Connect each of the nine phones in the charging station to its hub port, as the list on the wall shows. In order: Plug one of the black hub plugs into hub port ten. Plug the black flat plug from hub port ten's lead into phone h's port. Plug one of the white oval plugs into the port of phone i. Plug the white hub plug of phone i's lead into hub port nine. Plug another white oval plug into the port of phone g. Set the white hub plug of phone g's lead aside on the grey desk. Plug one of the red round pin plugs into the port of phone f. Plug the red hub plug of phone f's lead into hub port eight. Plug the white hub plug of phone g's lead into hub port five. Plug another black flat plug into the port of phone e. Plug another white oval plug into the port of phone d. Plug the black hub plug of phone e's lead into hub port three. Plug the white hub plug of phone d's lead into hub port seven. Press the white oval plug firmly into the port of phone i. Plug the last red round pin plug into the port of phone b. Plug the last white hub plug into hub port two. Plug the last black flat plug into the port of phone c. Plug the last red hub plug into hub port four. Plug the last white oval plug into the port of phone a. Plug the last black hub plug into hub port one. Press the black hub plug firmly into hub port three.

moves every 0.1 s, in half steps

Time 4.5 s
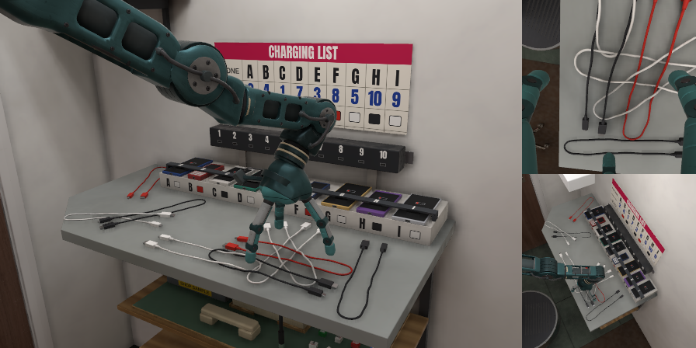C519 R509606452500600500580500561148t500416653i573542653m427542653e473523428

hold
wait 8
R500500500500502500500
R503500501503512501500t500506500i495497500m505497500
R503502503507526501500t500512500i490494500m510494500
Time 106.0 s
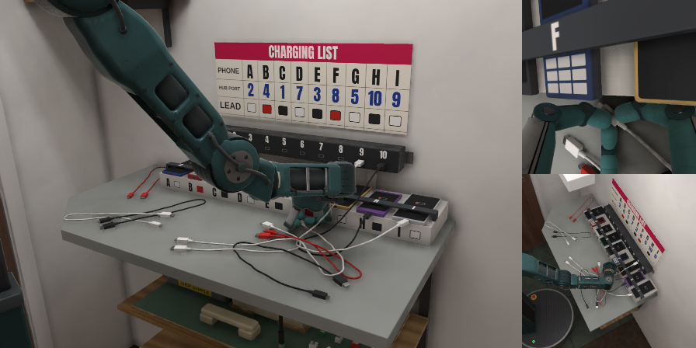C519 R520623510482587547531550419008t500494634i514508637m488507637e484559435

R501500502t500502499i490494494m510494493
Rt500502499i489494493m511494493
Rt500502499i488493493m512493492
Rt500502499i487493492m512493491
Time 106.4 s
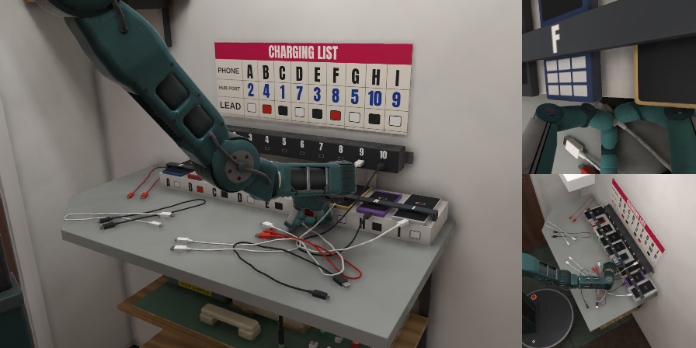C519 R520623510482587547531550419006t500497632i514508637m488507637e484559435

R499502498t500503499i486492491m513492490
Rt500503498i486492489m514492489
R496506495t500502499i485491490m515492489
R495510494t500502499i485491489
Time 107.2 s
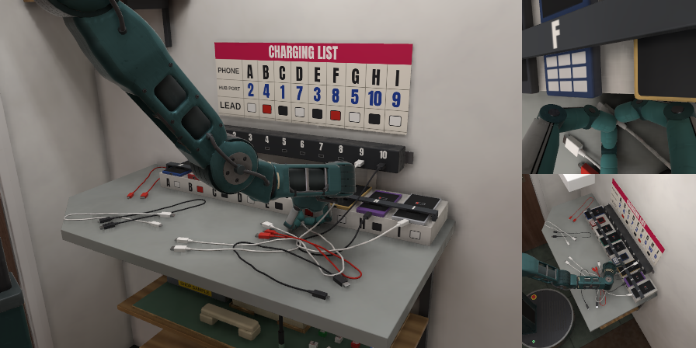C519 R519623510482587547531550419004t500499632i514508637m488507638e483560435

R496490495498504501500
R497482493498510501500i483490488
R496474491498522501500t500502499m517490487
R499470487497534499500
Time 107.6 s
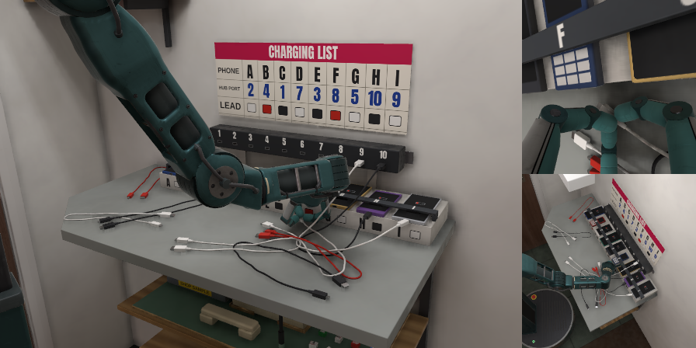C519 R519618508487587547521549415004t500501631i514508638m488507638e477564431

R501474488495544498500
R504480489495552498500t500502499i483490487
R507484490497554497500
R508488490498554496500m518490486
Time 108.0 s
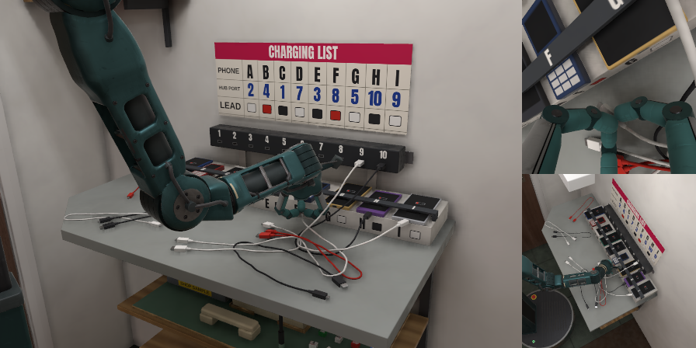C519 R521614505507589545489545412004t500502631i514508638m488507639e464570424

R511496490499552498500
R512504492499550498500
R511506495500542496500i482490487
R509504496503534497500
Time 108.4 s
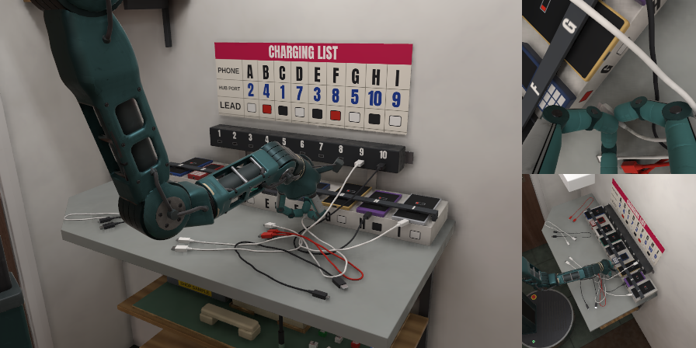C519 R524615504523589540461546420004t500502631i513508639m488507639e456573421

R507502497503524497500
R509502496503516497500
R519500489m519489485
R531498481
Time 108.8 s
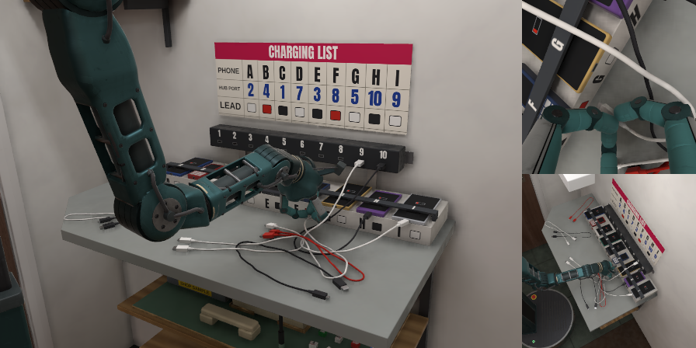C519 R526615503528588539454548425005t500502631i513508639m488507639e455573420

R539494480t500501499i482490486
R539494480
R532488488
R521484497
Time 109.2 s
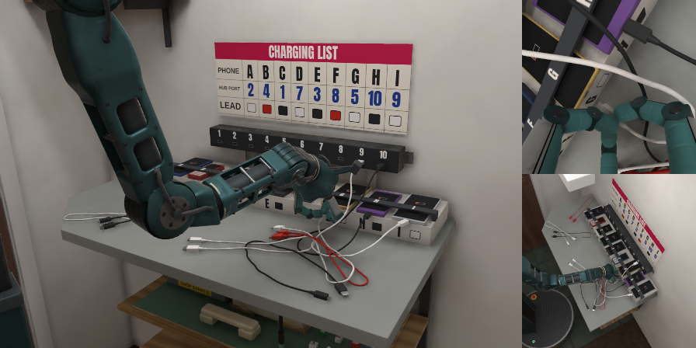C519 R534613499528588539454548425005t500503630i513508639m488507639e458572421

R512486501t500501500
hold
hold
R503498505503502501500m519489485
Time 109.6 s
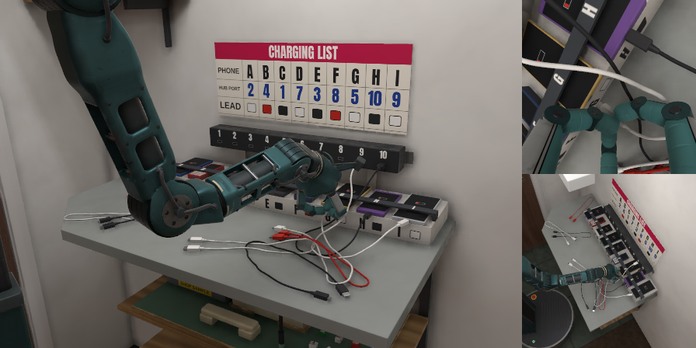C519 R535611499528588539454548426005t500503631i513508639m488507639e460572422

R505496511504504500500
R505496511
R504498509
R503498505500502500500
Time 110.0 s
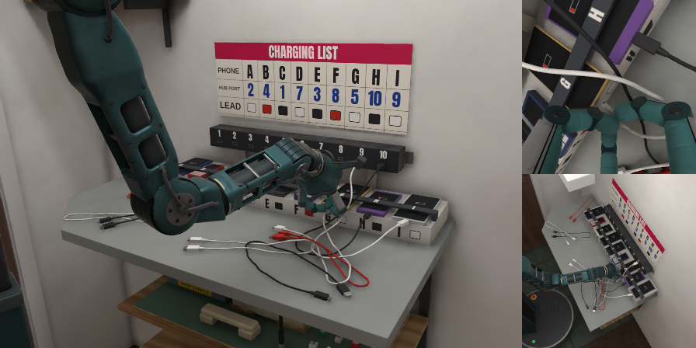C519 R536611501529587540452549427005t500503631i513508639m488507640e460571423

R501498502
R500500500
R500502500
R502502504
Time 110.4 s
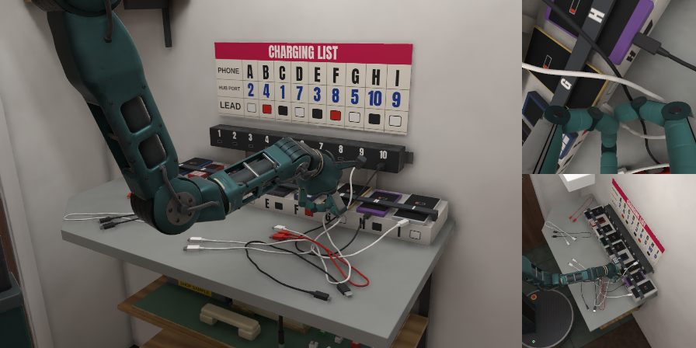C519 R537611501529587540452549428005t500503631i513508639m488507640e461571423

R504500505
hold
R502500504
R502500504
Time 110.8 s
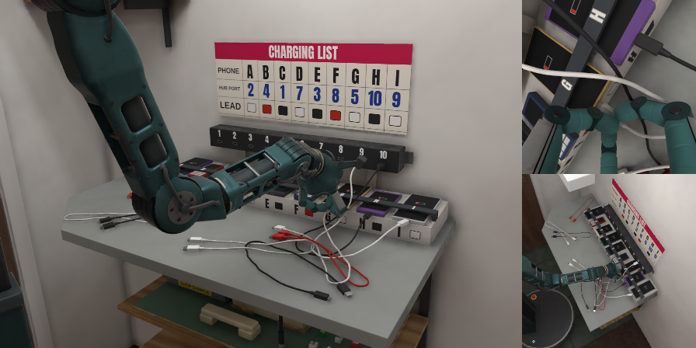C519 R537611502529587540452549427005t500503631i513508639m488507640e461571424

hold
hold
R503500503t500505496i477487479m524486478
R504500505t500506495i475486478m525485477
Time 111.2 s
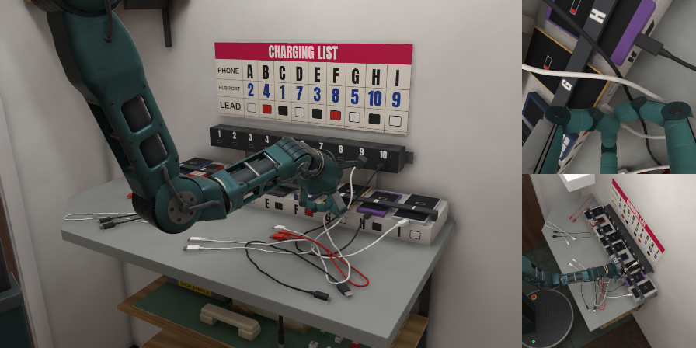C519 R537611502529587540452549427006t500505629i513508639m488507640e461571424

R505498506m526485476
R507498510503500497500t500502499i475485477
R507498510512500492500i474485477
R507496510520500486500
